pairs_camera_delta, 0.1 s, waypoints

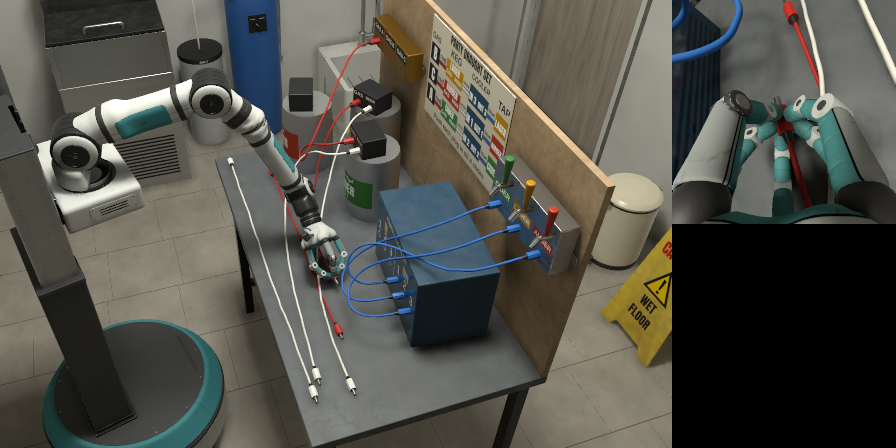R -10 140 1933, 37 92 -10, -29 22 93, 15, tips 0 -16 143, 13 -4 142, 10 11 142, -11 11 143, -13 -4 141. Base. Camera 1452, 0 -74 -68

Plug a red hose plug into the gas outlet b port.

position x=+0 y=-3 z=-3 rotation rx=+0.3 ry=-0.2 rz=+0.2 grip=-15 thumb thumb_x=+0 thumb_y=+16 thumb_z=-10 index index_x=-23 index_y=+8 index_z=-16 middle middle_x=-16 middle_y=-19 middle_z=-17 ring ring_x=+17 ring_y=-19 ring_z=-17 little little_x=+21 little_y=+7 little_z=-15 | base forward=+1 left=+0 turn_left=+0.0
